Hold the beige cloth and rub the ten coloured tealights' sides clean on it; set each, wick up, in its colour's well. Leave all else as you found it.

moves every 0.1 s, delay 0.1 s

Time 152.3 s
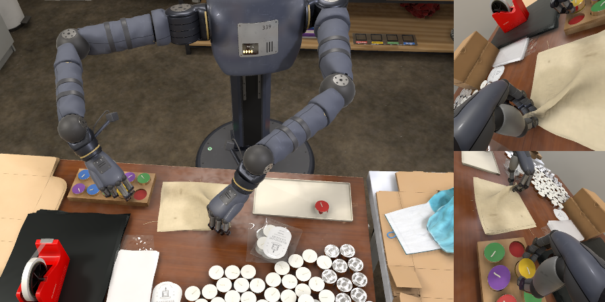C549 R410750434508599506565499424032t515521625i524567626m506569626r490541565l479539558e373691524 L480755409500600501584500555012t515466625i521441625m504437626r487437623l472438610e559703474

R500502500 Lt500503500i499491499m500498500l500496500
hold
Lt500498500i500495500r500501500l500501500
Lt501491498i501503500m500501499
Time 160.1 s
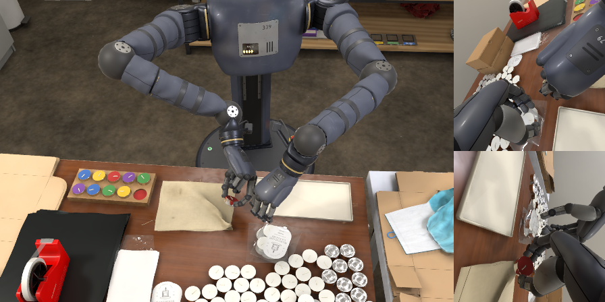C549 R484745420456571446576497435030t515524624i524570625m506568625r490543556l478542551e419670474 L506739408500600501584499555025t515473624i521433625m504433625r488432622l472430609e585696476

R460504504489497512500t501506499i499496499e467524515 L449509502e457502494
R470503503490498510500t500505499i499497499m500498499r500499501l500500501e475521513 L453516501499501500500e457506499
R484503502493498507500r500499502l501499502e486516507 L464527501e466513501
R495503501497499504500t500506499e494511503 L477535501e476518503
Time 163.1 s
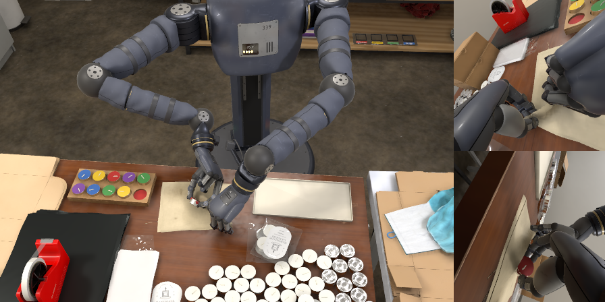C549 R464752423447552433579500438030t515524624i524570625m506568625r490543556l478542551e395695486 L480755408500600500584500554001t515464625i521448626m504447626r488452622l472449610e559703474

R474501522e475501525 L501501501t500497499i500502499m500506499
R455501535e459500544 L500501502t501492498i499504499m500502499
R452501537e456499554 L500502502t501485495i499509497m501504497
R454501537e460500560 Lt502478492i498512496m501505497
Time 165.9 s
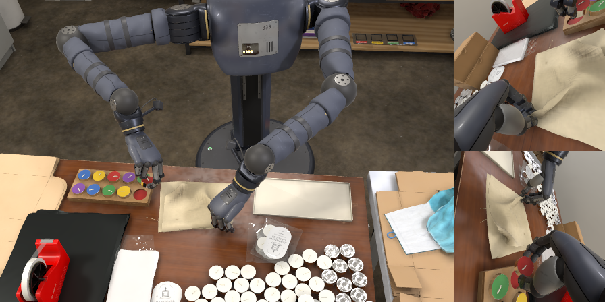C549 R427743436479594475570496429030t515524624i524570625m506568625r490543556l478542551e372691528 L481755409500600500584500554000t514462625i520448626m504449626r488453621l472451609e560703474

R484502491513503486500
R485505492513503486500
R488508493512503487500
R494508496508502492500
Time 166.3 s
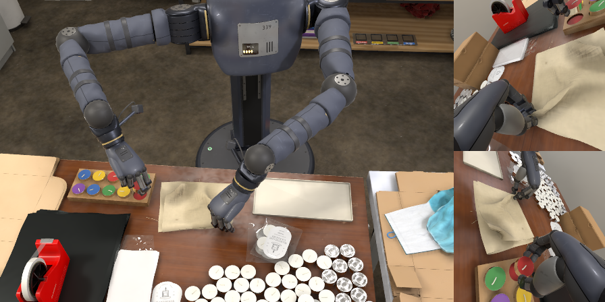C549 R421744432498600494566497425030t515524624i524570625m506568625r490543556l478542551e373690525 L480755409500600500584500554000t514462625i520448626m504449626r488453621l472451609e560703474

R498508499
R500505500
hold
hold
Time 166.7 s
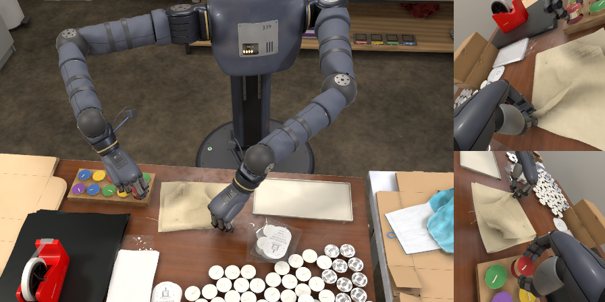C549 R420747432502600499565498424030t515524624i524570625m506568625r490543556l478542551e373690522 L481755409500600500584500554000t514462625i520448626m504449626r488453621l472451609e560703474

hold
R500503500501501499500e502497498 Lt503482493i500511496m500504497r500498501l500498500
R500507499503501499500 Lt502493497i501501499m500496499r499491501l499492501
R500508499 Lt501507499i501488501m500488500r500484501l499480501
R500508500 Lt501512499i501485500m500485500r500483500l500484500
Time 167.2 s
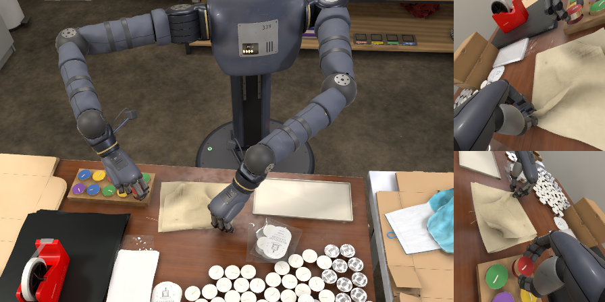C549 R420748432503600501565499424030t515524624i524570625m506568625r490543556l478542551e374690521 L481755409500600500584500554000t514462625i520448626m504447625r487450622l472449610e560703474

R500505500 L500500500t501514500i500481500m500488500l501488499
R500503500 Lt500508500i500486499m500494500r500494499
Li500491498
hold
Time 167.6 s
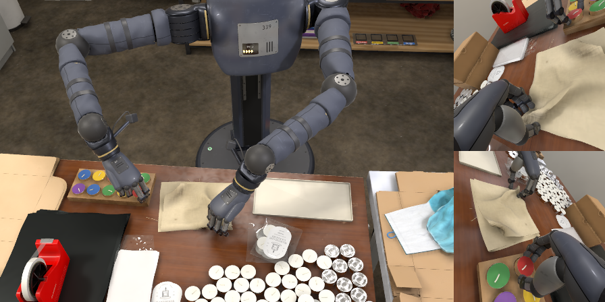C549 R420750432503600502565499424030t515524624i524570625m506568625r490543556l478542551e374690521 L481755409500600500584500554027t515474624i521431625m504433625r487434622l472431610e560703474

R500500500 Lt500499500r500499500
Lt500494500i500499501m500501500r500502500l501502500
Rt501508498i500496499m500497499 Lt501492499i500501501r500502500
Rt500503500i500499500m500499500 Lt500499500i500498501m500497500r500496501l500496501
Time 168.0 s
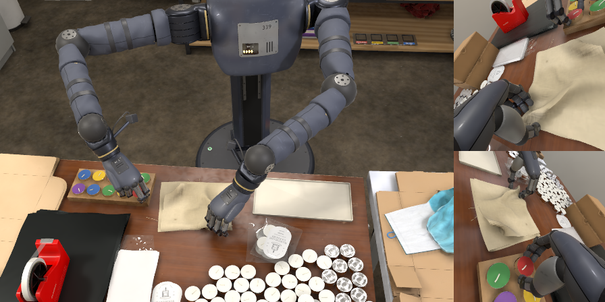C549 R420751432503600502565499424030t515524624i524570625m506568625r490543556l478542551e374690521 L481755409500600500584500554028t515473624i521427624m504433625r487433621l472431609e560703474

Rt500499500i500501500m500501500 L500498500t500514501i500491501m500487501r500487501l500489501
Rt500498500i500502500m500502500 L500494500t499524501i500487501m500483500r500485501l500481500
R501498500t500497500i500503500m500503500 L500489501i500489500m500484500r500487500l501486499
R501491500t500496500i500504500m500504500 L503481501r500490499
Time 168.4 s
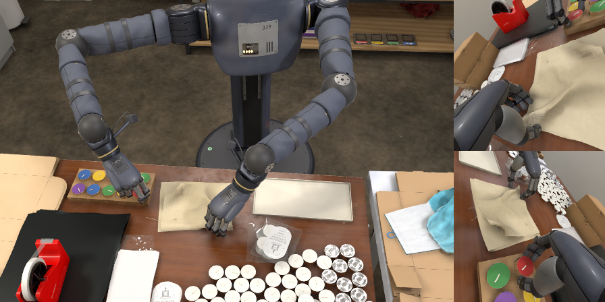C549 R420751432503600502565499424034t515522624i524572625m506570625r490543556l478542551e374690521 L481754409500600500584500554046t515481625i521419626m504422626r487423622l472420611e560703474

R500481501t500489500i500511500m500512500r500498504l501498503 L506473502l500496499
R500469503t500482500i500518500m500520500r500499503l500499503 L513463506
R501460507r500498507l501498505 L519457510e528476499
R503457514r500499504l500499503e499498505 L526457512e533475501
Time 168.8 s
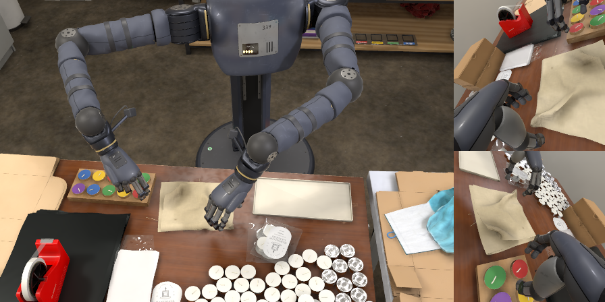C549 R420743432503600502565499424056t515511625i524583626m506582625r490542559l478541553e373689522 L483743410500600500584500554064t515493625i521414625m504413626r487413621l473410609e565697474

R503459520r500500504e496499515 L528461514e532479504
R503468520r500500502l500500502 L525469512e527484503
R502477516500500499500r500500502 L519477509
R501489509r500500502 L510488505
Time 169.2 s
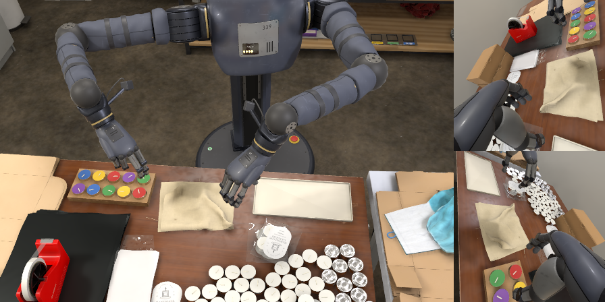C549 R421726439503600501565499424075t515502624i524592626m506592625r490541563l478540557e372689528 L494726416500600500584500554064t514493625i521414625m504413626r487413621l472410609e578688475

Rr500500502l500500502 L503496501
R500500500r500499501
Rr500499501l501500501
hold
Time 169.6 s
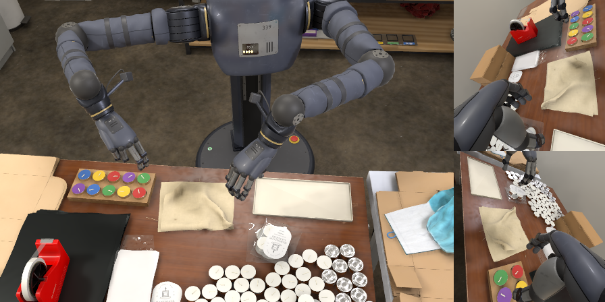C549 R422723442504600501564499424075t515502624i524592626m506592625r490541566l478540559e372690529 L497723417500600500584500554064t514493625i521414625m504413626r487413621l472410609e581687475

hold
hold
Rl500499500
hold
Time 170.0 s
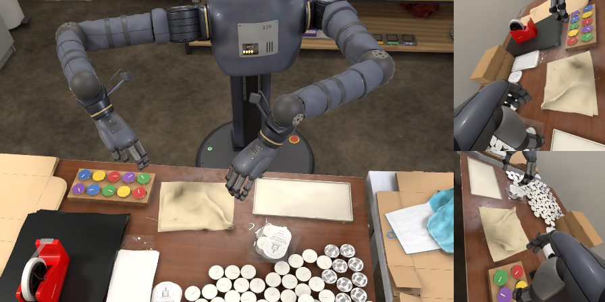C549 R422723442504600502565499424075t515502624i524592626m506592625r490540566l479540559e372690529 L497723417500600500584500554064t514493625i521414625m504413626r487413621l472410609e581687475

hold
hold
hold
hold
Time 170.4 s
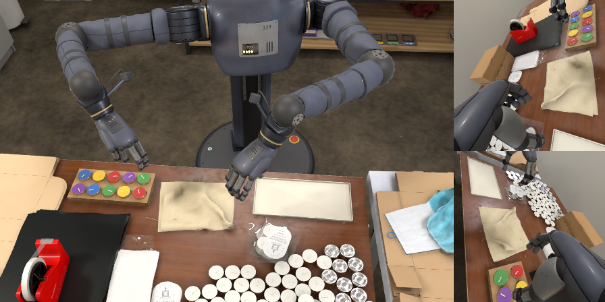C549 R422723442504600502565499424075t515502624i524592626m506592625r490540566l479539559e372690529 L497723417500600500584500554064t514493625i521414625m504413626r487413621l472410609e581687475

done
